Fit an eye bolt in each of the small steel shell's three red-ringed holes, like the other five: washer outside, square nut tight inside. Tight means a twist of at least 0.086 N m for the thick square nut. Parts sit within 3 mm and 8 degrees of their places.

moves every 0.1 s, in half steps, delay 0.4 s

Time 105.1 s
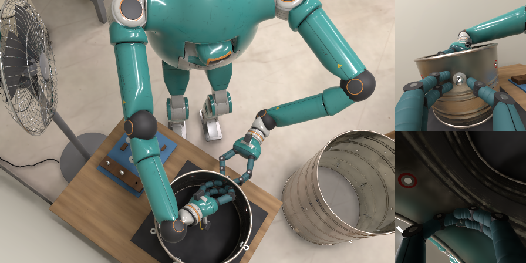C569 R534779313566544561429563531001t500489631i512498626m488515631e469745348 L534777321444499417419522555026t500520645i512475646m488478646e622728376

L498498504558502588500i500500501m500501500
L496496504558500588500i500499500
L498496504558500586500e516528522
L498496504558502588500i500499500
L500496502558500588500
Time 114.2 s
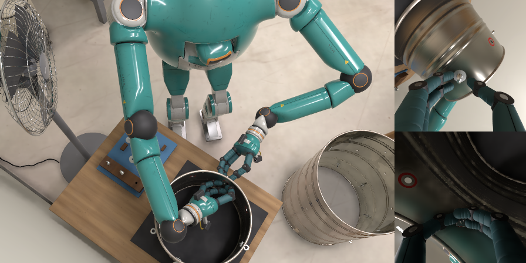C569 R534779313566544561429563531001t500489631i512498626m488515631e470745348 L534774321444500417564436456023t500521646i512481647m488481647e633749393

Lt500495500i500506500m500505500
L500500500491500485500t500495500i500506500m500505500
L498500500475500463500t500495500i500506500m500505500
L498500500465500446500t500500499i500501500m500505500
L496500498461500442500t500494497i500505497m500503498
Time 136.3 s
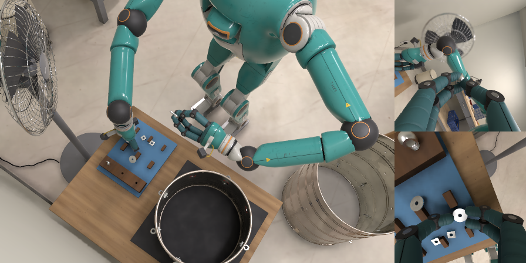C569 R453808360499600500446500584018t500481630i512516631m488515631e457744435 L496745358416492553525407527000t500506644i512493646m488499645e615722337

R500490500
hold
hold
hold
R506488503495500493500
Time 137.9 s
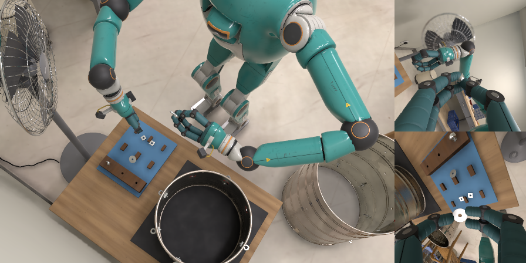C569 R464779363539587470457546578018t500481630i512516631m488515631e441749454 L496745358416492553525407527000t500506644i512493646m488499645e615722337

R537428512472500457500
R535432511472500459500
R533438511473502463500
R529446509477502468500
R522460506482500474500
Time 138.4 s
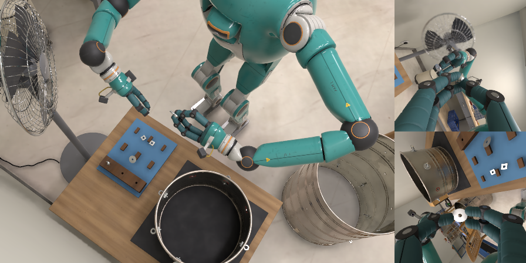C569 R475758366567555450484577562018t500481630i512516631m488515631e441759463 L496745358416492553525407527000t500506644i512493646m488499645e615722337

R516474504488500483500
R508486501
R504494500498500496500
hold
hold
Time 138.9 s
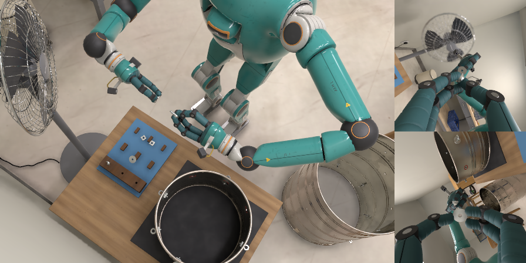C569 R482743368577524441507589545018t500481630i512516631m488515631e446768466 L496745358416492553525407527000t500506644i512493646m488499645e615722337

hold
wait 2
R507506489498500498500
R514510477496498496500
R521514470495498493500
R523512468495498491500
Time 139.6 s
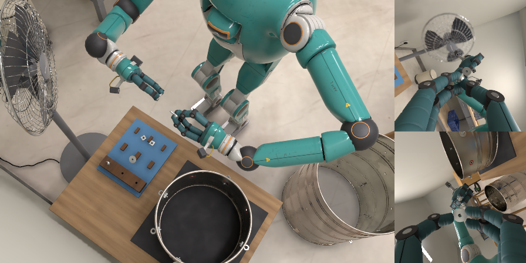C569 R483741369578518440511590543018t500481630i512516631m488515631e447769466 L496745358416492553525407527000t500506644i512493646m488499645e615722337

R523512472497498494500
R518508480
R511504489
R504500496
hold
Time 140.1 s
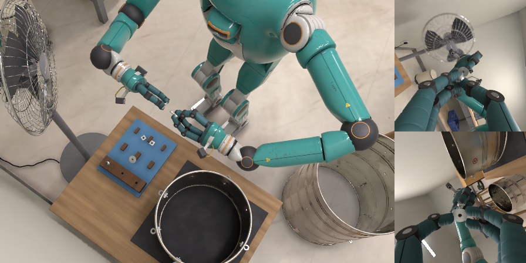C569 R488744362580512441516590540018t500481630i512516631m488515631e452771462 L496745358415492553525407527000t500506644i512493646m488499645e615722337

hold
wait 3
R504500498
R508500497
R511500495
R509502495
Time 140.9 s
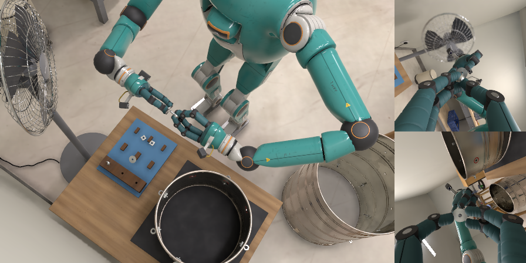C569 R490744360580512441516591539018t500481630i512516631m488515631e454771460 L496745358416492553525407527000t500506644i512493646m488499645e615722337

R504502496
R502500498
hold
hold
hold
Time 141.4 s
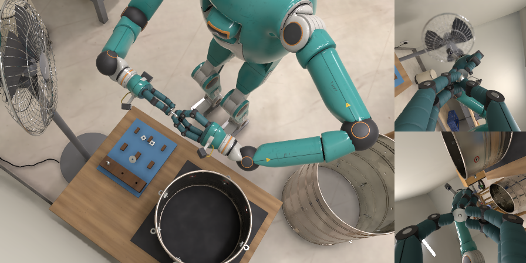C569 R492745359580512441516591539018t500481630i512516631m488515631e454772459 L496745358416492553525407527000t500506644i512493646m488499645e615722337

hold
Rt500504497
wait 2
R504502496t500506496i500496498m500496498
R509502493t500505497
R507502495t500502499i500499499m500499499
Rt500499500i500501500m500501500
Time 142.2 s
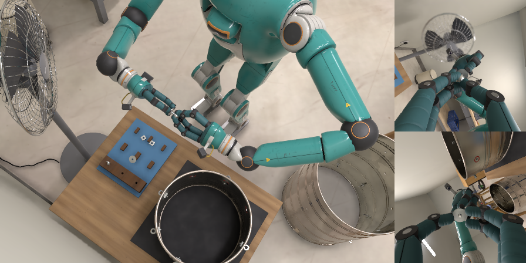C569 R492744359580512441516591539018t500481630i512516631m488515631e454772459 L496745358416492553525407527000t500506644i512493646m488499645e615722337

Rt500497500i500502500m500502500
R500500500t500496500i500504500m500504500
Rt500495500i500505500m500505500
Rt500493501i500509500m500509500
Ri500507500
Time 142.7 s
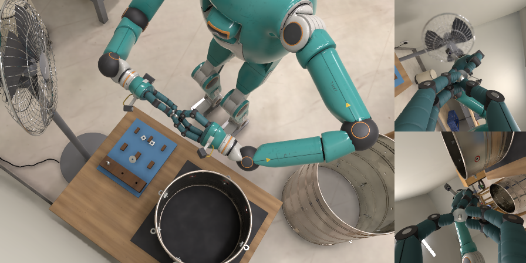C569 R493745358580512441516591539018t500481629i512516631m488516631e455772458 L496745358416492553525407527000t500506644i512493646m488499645e615722337

Rt500497500
hold
hold
hold
R498500502
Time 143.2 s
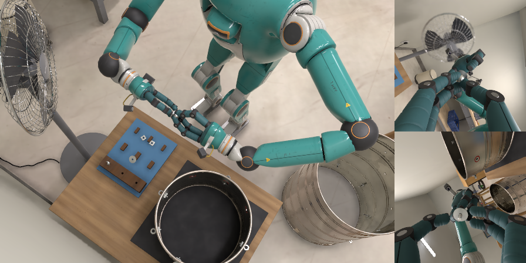C569 R493745358580512441516591539034t500473630i512524631m488524631e455772458 L496745358416492553525407527000t500506644i512493646m488499645e615722337

R489498507
R480498516
R472496523
R465494525
R468496521
R478498516
R489498509
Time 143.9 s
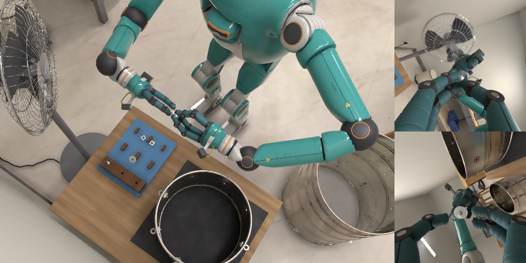C569 R490744360580512441516590540037t500473629i512526631m488526631e453772461 L496745358416492553525407527000t500506644i512493646m488499645e615722337

R496498504
hold
hold
R498508500495494506500t500506500i500495499m500495499 L500498500502498500500
R494516497493488511500 L500498498504498498500
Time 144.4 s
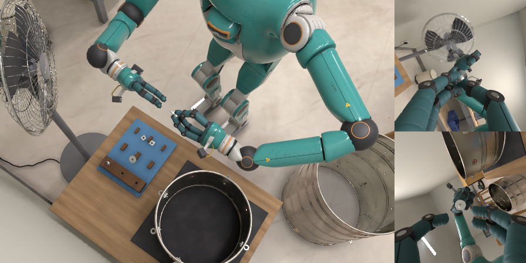C569 R484743364580512441516591539037t500473629i512526631m488526631e451771464 L496745358416492553525407527000t500506644i512493646m488499645e615722337

R492524495490482519500i500495500m500495500 L498498498
R490530495486476525500i500495500m500495500 L498498498504500496500
R488534497483472530500t500501500 L498498498506500497500
R486538497483468534500t500502500 L498496498506498497500
R484540494482466536500t500499500 L498496498506498497500
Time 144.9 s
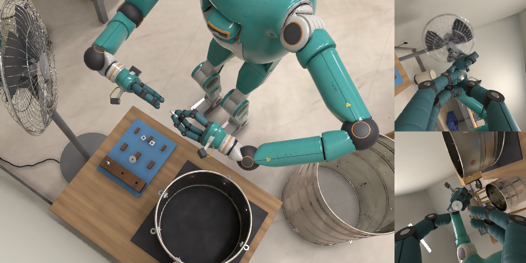C569 R483746364583514446508593537028t500477629i512522630m488523630e451770462 L496745358415492552525407526000t500506644i512493646m488499645e615722337

R487540493482468536500t500503498i500496499m500496499 L498496496508500497500
R488540495482468536500t500500499i500499500m500499500 L498496496509500495500
R488540495483468534500t500504499i500497499m500497499 L498494496509498495500
R488540495480468536500t500500501i500501500m500501500 L498494496511498495500
R488540495480466536500 L498496496513498495500
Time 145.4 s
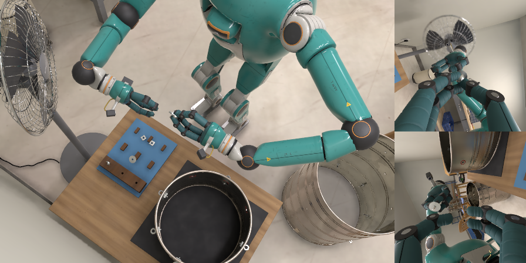C569 R480758363588536468468593516022t500479629i512518630m488518630e448757451 L496744357414492551521404520000t500506644i512493646m488499645e615721337

R488540495482466536500i500502501m500502501 L496494496511498493500
R488540495482468536500 L496494496511498493500
R490542495482468536500 L498492496513498493500
R490542497480468536500 L498494496513498493500
R488540497480468536500 L498494496511498495500
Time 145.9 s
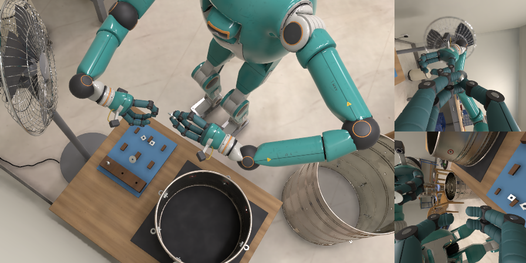C569 R476768363581557485441580490019t500481629i512517630m488517630e449748443 L495743356413491549516402511000t500506644i512493646m488499645e615721337

R488540497482468536500 L496496496511498495500
R490540495483468534500 L496494496511498495500e500490500
R490542495483468534500 L498494496509498495500
R490544497480468536500 L498494496509500495500
R490546499480468536500 L498500496509500495500
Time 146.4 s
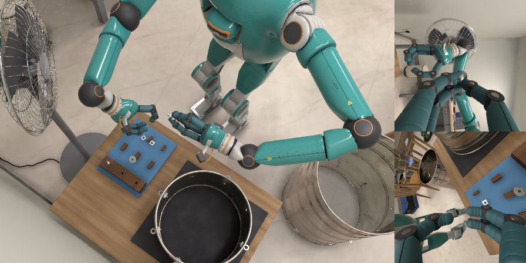C569 R473780362560580495427553457021t500480629i512518631m488518631e452742438 L494741355412492547510401501000t500506644i512493646m488499645e615719337

R488542499483468534500 L498496498506498497500
R488540499483468534500 L498496498506498497500
R490538499483470532500 L500496498
R492534497485474529500 L498498498504500498500
R494526499490482521500 L498498498504500498500
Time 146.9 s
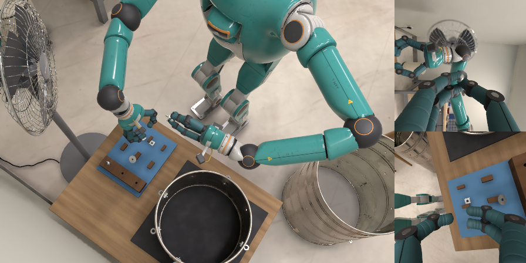C569 R469792361532594494432519429021t500480629i512518631m488518631e452743439 L494740354411492545505400493000t500506644i512493646m488499645e615717337

R496516500495488514500
R498508500495494508500 L500498500502500498500
R500504500498498502500
R498502500500500500500
hold
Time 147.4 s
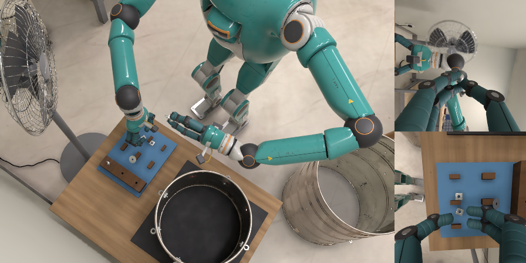C569 R467801361510599487449494414021t500480629i512518631m488518631e451747442 L494739353411492545503401489000t500506644i512493646m488499645e615717337

hold
hold
hold
R502514502e498502500
R502530502502500502500e502508498
R500538500e506512497
